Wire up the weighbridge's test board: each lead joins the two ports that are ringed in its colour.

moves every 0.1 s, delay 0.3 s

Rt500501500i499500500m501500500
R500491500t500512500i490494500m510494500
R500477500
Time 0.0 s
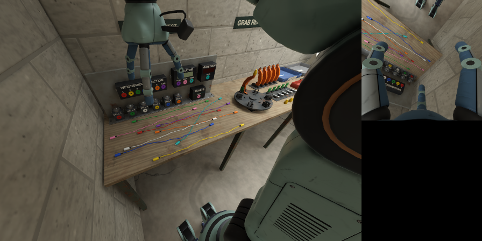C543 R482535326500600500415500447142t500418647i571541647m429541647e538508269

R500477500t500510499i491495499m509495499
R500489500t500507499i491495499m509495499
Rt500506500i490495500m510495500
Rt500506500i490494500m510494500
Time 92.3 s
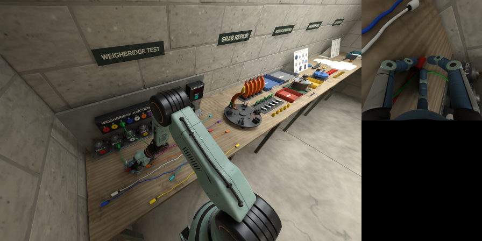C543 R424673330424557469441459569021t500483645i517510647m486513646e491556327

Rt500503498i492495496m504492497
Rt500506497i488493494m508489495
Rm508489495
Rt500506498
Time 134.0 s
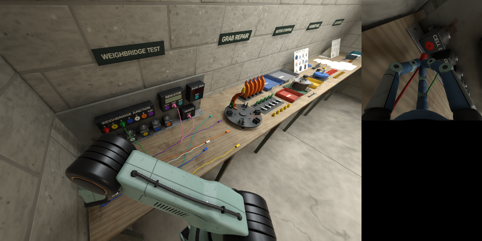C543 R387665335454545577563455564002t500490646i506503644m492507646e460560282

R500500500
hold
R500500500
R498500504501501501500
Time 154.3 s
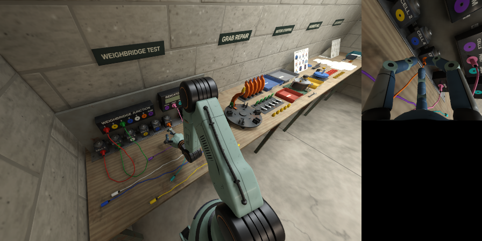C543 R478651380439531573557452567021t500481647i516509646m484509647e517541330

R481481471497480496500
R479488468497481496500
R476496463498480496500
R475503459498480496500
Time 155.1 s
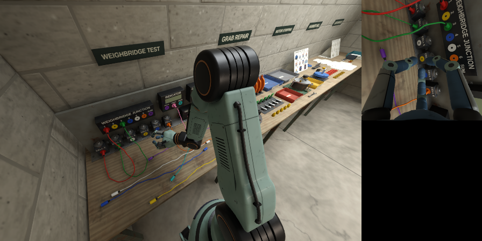C543 R461637352415545528506455589021t500481647i516509646m484509647e520525313

R472513457500481497500
R471515458500480497500
R470517461500480496500
R469521462500480496500
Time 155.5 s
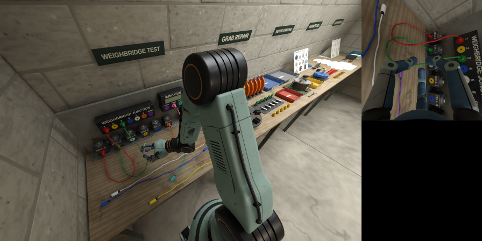C543 R451641335413549506482456588021t500481647i516509646m484509647e515526312

R469526466500482497500
R471530470501483497500
R476532476501486497500
R482531481501490498500
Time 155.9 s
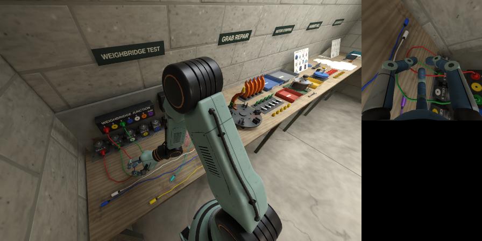C543 R438648316417553481455458578021t500481647i516509646m484509647e504531312

R489526486500493499500
R493519491500495499500
R497510496
R499503499
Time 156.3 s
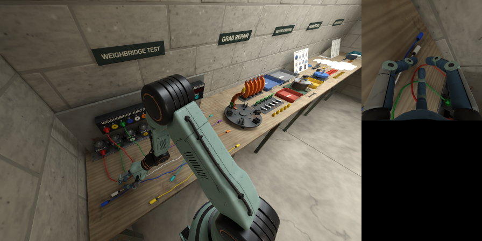C543 R428663304426557464437459566021t500481647i516509646m484509647e489544314

hold
hold
R495499499500499500500
R489499498500497500500
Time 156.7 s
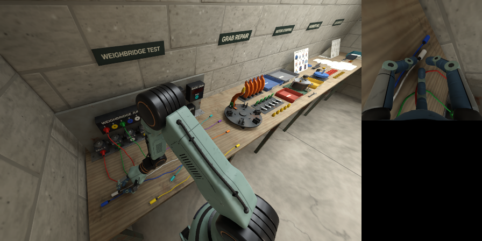C543 R426667302427557462435459564021t500481647i516509646m484509647e487546315

R486500497500497500500
R486501497500498500500
R489505498500498500500
R493509499
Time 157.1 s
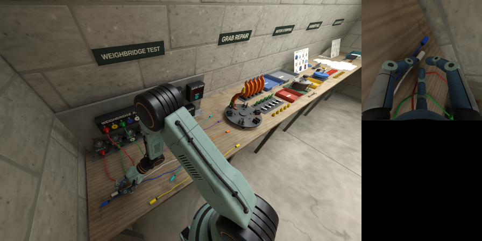C543 R423667301429557460433459562021t500481647i516509646m484509647e486547314

R496512499
R499513499
R501511499
R502508498
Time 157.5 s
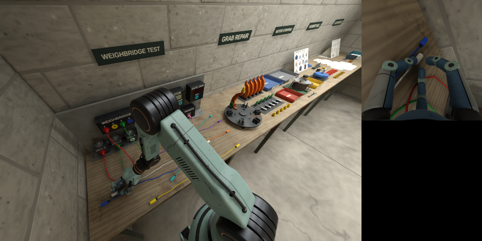C543 R419670301429557458431460561021t500481647i516509646m484509647e483550314

R501507499501500500500
hold
Rt500494503
Rt500493503
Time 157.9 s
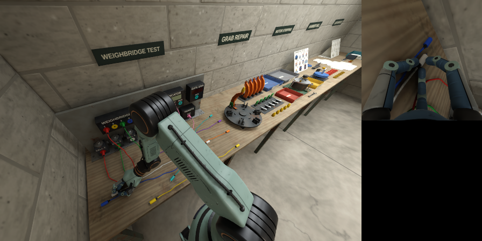C543 R419673300429557458432459561018t500486645i516509646m485510647e481553315

Rt500492503m498499500
Rt500491504
Rt500490504m498498500
hold
Rt500489505m498499501
Rt500488505m497499501
Rt500487505
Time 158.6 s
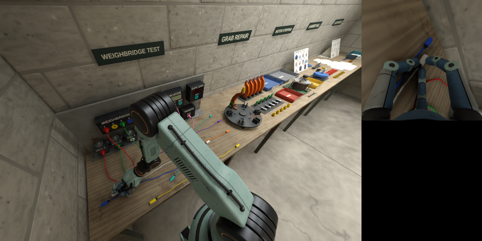C543 R419673300429557458432459560018t500486645i516509646m485509646e481553315

Rt500500502i496498500m503497500
Rt500502501
Rt500503501m504497500
Rt500503501i496498500m504498500
Rt500502501i496498500m504498500
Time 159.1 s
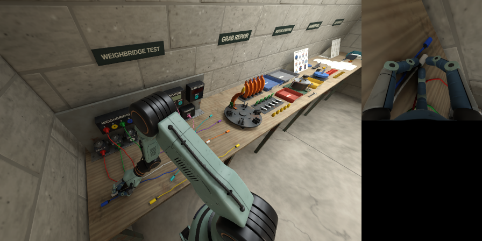C543 R419673300429557458431459560017t500485645i515509646m485509646e481553315

Rt500497501i496498500m499500500
Ri496498500
Ri496498500
Ri496497500
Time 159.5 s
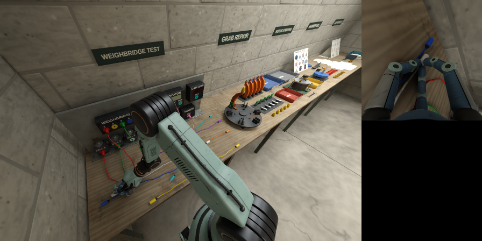C543 R420673300430557458431460560007t500491646i511506646m489507647e481553315

Rt500500501i497498498m504497498
Rt500501500i496498497m505497498
Rm505497498
hold
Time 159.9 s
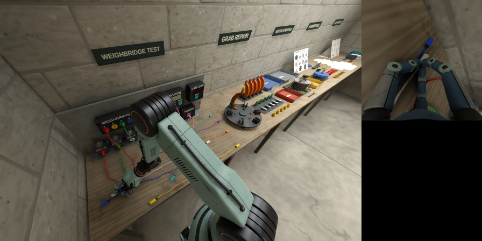C543 R420673300429557458431459560006t500490645i507504647m488507647e481553315

hold
R499504502498500504500
R500504503496500508500
R500503503495500510500
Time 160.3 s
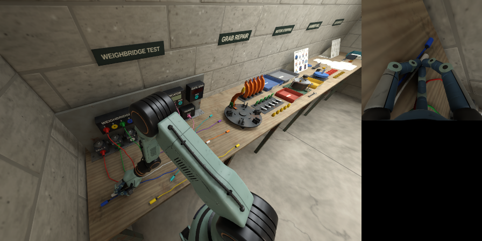C543 R420673300429557458431459560004t500490645i508504646m490507646e481553315

R499502502495500510500
R499500501
R499498501499500503500
R499494500
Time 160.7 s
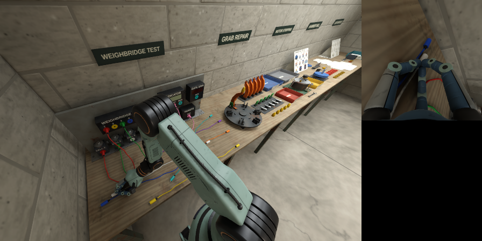C543 R420673300424546455436456563003t500490645i506504646m490507646e481559320

R500490500
R501487500
R501487500i498499499
R500485500t500503501i498499501m502499501
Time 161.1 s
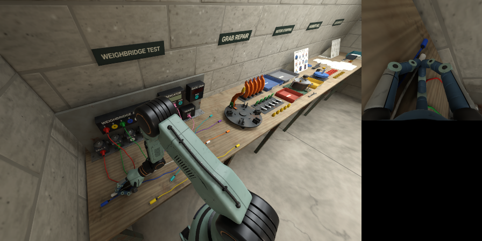C543 R420672300422542454438455564002t500490645i505503645m491506646e482560320

R500484500
R500489500t500503501m503498501
Rt500505500m504497500
Rt500503499i496497498m503498498
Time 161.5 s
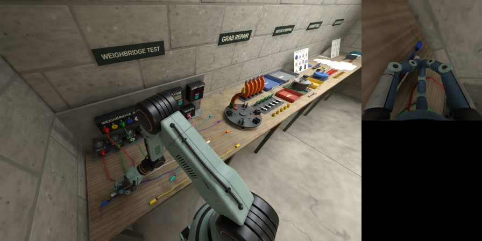C543 R420665300422542454438454564001t500491646i506503646m492505646e484553318

Rt500505497i493496496m506497496
R500500500t500505497m506496496
hold
R503500502501500498500t500503499i496497498m504498498
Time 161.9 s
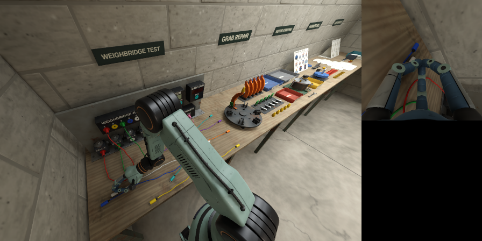C543 R420663300422542454438454564000t500493647i505504647m493504647e485552317

R508500504502501496500t500497499i502501499m499501499
R511502506504501494500t500491500i509504500m493504500
R513505507505501492500t500490500i510505500m492505500
R511507506504500492500t500492500
R507508504503499493500i505503500
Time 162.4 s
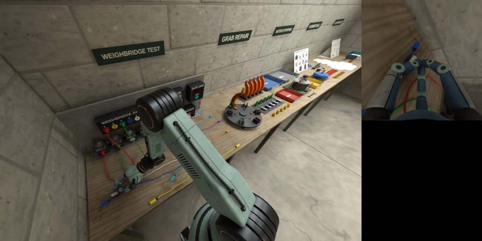C543 R422663301423546455437455563001t500491647i506504647m492504647e487549317

R503506503503499495500
hold
hold
R499500499t500499500m499501500
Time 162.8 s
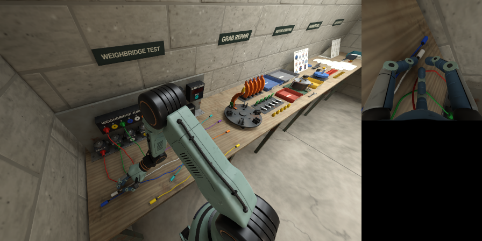C543 R426667304429556458432459560020t500482647i515509647m485509647e488547316

R494499496t500495500i505503500m495503500
R489497493500499500500t500495500
R486496491500498500500i504502500
R485496491
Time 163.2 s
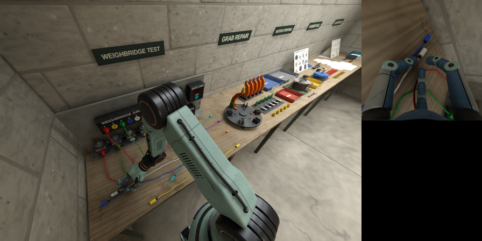C543 R426667304430558459431459560021t500481646i516509647m484509647e488547316

R485497491500498500500
R486499491
R488504492
R490509495499499500500
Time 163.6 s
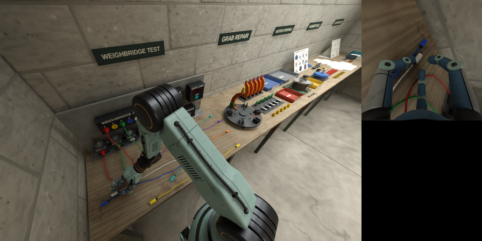C543 R421666300430558457430459559031t500476646i521512647m480512647e485546313

R491509502
R492507508
R493503511
R495501509
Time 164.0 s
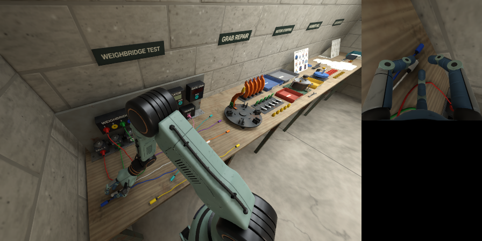C543 R415667297431558455429459557031t500476646i521512647m479512647e482548311

R497500505
R499500502
hold
hold
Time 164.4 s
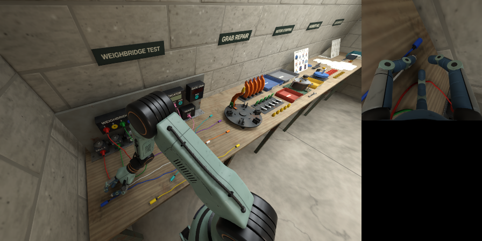C543 R412669301432557455429460557031t500476646i521512647m479512647e481551312

hold
R507496502t500505500i495498500m505497500
R514492505500500501500
R520493509t500501500i499499499m502499499
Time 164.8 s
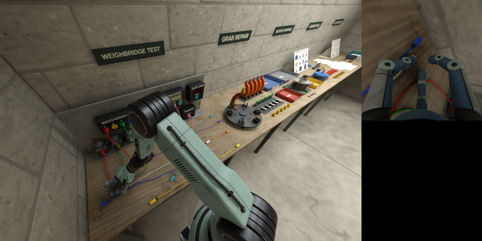C543 R412669301432557455429460557031t500476646i521512647m479512647e481551313

R522497512500500500500t500508497i489493495m511494495
R519500511t500501500i499499500m501500500
R514502509
R508502506m496502502
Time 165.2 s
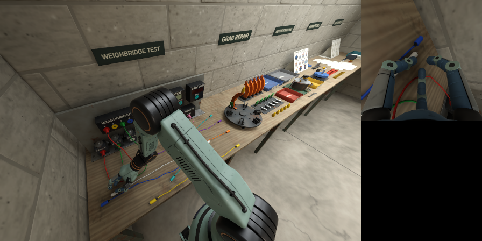C543 R418666304431557455429459557023t500480646i517510646m483510646e486548315

hold
hold
hold
R496500495t500494500i505503500m495503500
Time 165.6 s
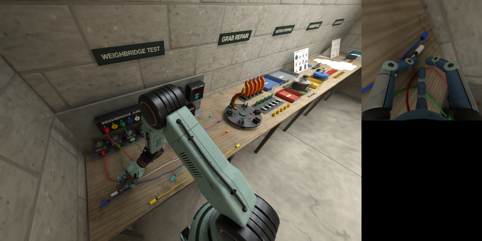C543 R424667307431557455429459557019t500482646i515509646m485509646e488548318

R492499489500501500500
R490499486
R489499486500501500500
R489500486
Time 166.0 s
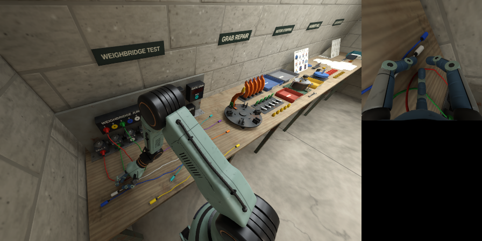C543 R422667306431557455429459557025t500479646i518510646m482510647e487548317

R490502487500501500500
R492507490
R494511495
R493509502
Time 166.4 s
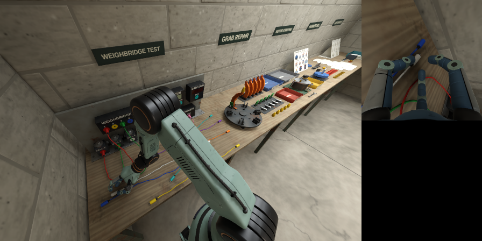C543 R418667300430557456430459558032t500476646i521512647m479512647e484548313

R492505509
R493502511
R495501510
R497500506
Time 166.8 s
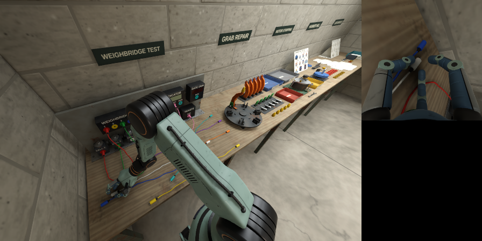C543 R415670299430557456430459559032t500476646i521512647m479512647e481551312

hold
hold
R500492500i496498500m504497500
R500483500
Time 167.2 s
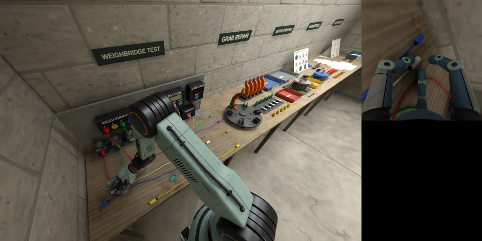C543 R413671302430557456430459559032t500476646i521512647m479512647e481553314

R505476502i496498500m504498500
R511475505t500510497i490494495m510494495
R519489509t500504500i499499500m501500500
R524507512t500503501
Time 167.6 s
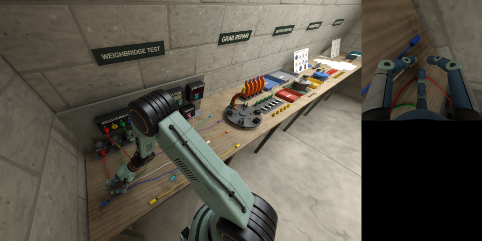C543 R413666302430557457430459559027t500476646i518510647m482510647e482550313

R520515510t500505498i492496497m508496497
R513516506t500518491i477487485m523487485
R506510502t500500501i502502501m498501501
hold
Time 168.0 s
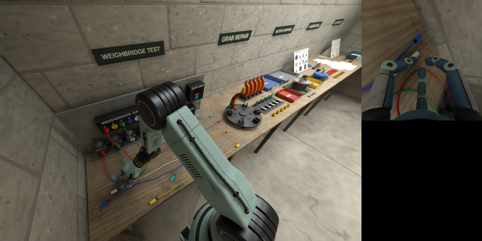C543 R421664307430557457430459559020t500481646i515508646m485509646e487545314

Ri510507505m490507505
R500501500
R500501499
R496502496501502500500
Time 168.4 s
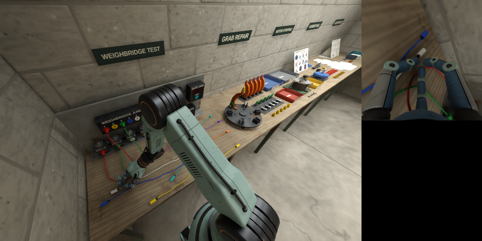C543 R424667308430557457430459559014t500484646i513508645m487507645e488548317

R492503492501503500500
R490506490500503500500
R490508490500504500500
R491510492
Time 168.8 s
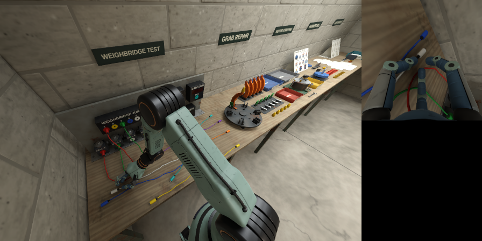C543 R422668306429557458431459560020t500482647i516509646m484509646e487548317

R494511495500502500500
R497510497
R499509499
hold
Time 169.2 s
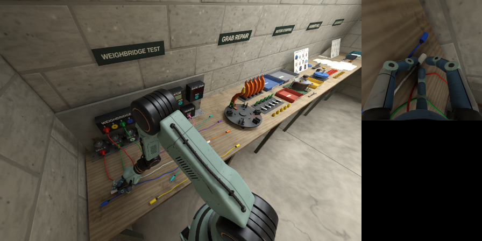C543 R419671303428557461434459562020t500482647i516509646m484509646e483550315

Rt500497501
R499504501t500495502
Rm498498501
Rt500501502i496498501m502496501
Rt500502501i496498500
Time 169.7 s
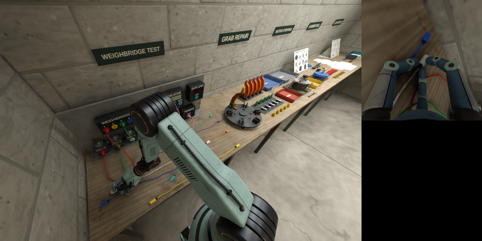C543 R418673302427557462434459563018t500485645i516509646m486510646e481553315

Rt500502501m503496500
Rt500503501i495497500m503496500
Rm503496500
R499502500t500497501i496497500m499499500
Ri495497500
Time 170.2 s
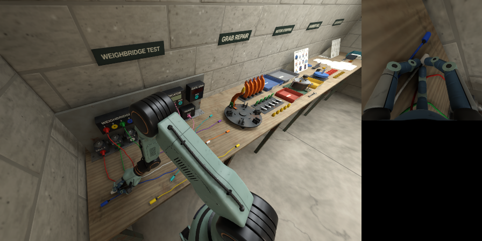C543 R418674302427557462434459563009t500490645i512507647m490508647e481553315

Rt500502499i495497497m504495497
Rm505495498
R500502500498500504500
R501502501495500508500
R501501501494500510500
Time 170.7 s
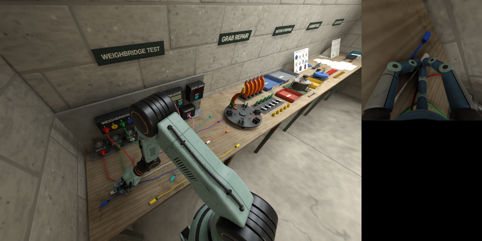C543 R418674302427557462434459563006t500490646i509505647m490507646e481553315

R501500501495500509500
R501498500497499506500
R500495500
R500490500
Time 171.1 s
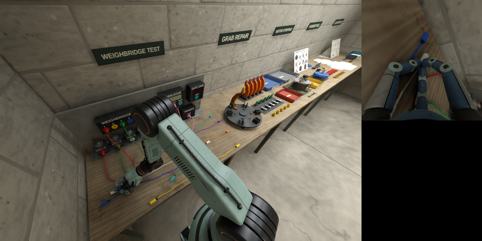C543 R418674302422548459438456566004t500490646i508504646m491507647e481558319

R500485500
R500480500
R500478500
R500485500
